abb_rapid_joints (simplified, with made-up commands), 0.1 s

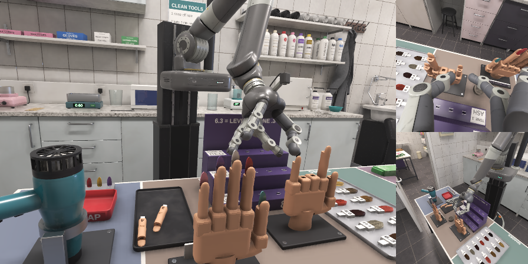R joints -29 44 -31 131 3 -44 126, 650 -27 200, 75 -9 -66, -4 -100 8, 28, tips 0 -27 176, 30 124 157, 0 25 178, -30 124 157. Torso joints 897. Camera 998 -436 342, -86 45 -22, 45 89 5
MoveAbsJ [-29.2,44.0,-31.5,130.9,2.9,-44.4,125.9], v10, fine, tool0;
g_MoveTo 28.3;
Set_thumb [0.0,-26.9,176.0];
Set_index [30.3,124.5,157.3];
Set_middle [0.0,24.8,178.1];
Set_ring [-30.3,124.5,156.8];
Set_torso [897.1];

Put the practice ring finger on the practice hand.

MoveAbsJ [-20.7,41.5,-29.8,130.1,-17.1,-43.0,125.0], v400, fine, tool0;
g_MoveTo 28.5;
Set_thumb [0.0,-27.5,175.9];
Set_index [30.3,123.5,157.8];
Set_ring [-30.3,124.6,156.7];
